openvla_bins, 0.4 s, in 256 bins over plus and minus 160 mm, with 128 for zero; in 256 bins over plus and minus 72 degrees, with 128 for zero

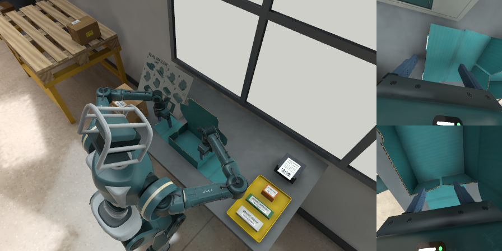R 104 157 1333, 0 60 80, 71 -56 42, 68. L -152 -20 1543, 15 72 67, 68 42 -60, 100. Base. Camera 1234, -1 -61 -79

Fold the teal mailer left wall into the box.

128 128 128 128 128 128 158 136 136 130 125 130 127 232 128 128 128
